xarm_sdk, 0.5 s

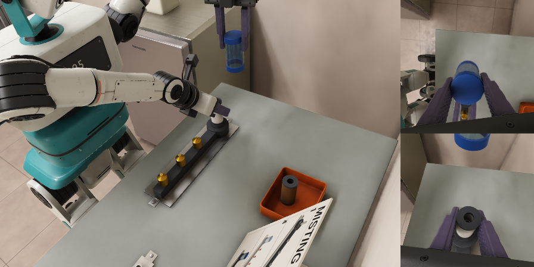R 381 241 79, 7 67 -74, 100 -9 1, 33. L 376 340 235, 0 0 -100, 98 20 0, 51. Base. Camera 797 -348 695, -46 54 -70, 82 56 -10
right.set_servo_cartesian([380.9, 240.9, 79.5, 179.6, -42.7, 84.9])
right.set_gripper_position(222)
left.set_servo_cartesian([376.0, 339.6, 234.9, 179.8, -0.2, 101.8])
left.set_gripper_position(341)
base.move(0.0, 0.0, 0.0)

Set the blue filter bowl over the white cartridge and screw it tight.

right.set_servo_cartesian([380.6, 240.2, 59.5, 180.0, -41.4, 84.6])
right.set_gripper_position(156)
left.set_servo_cartesian([377.3, 340.7, 234.3, 179.9, -0.1, 101.8])
left.set_gripper_position(277)
